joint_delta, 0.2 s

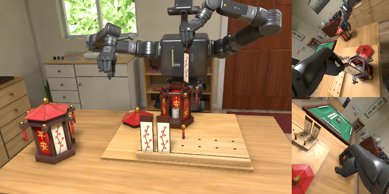R joints 123 66 -95 107 -100 76 -137, 509 -314 289, 6 0 -100, 100 1 6, 19, tips 15 23 124, 15 71 126, 7 43 74, -10 40 66, -22 39 60. L joints 131 39 -82 110 108 -69 28, 389 28 390, 7 -7 -100, -62 78 -10, 0, tips 15 -39 124, 16 -52 126, 7 -45 63, -10 -42 56, -22 -42 51. Torso joints 241. Base. Camera 1505 74 589, -91 -21 -37, -20 98 -6

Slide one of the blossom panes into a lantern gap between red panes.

R500500500500500500500499t500500500i499499500m500500500r500500500l500500500 L491504497513495508507500t501487495i502513494m500500500r500500500l500500500 B500500500
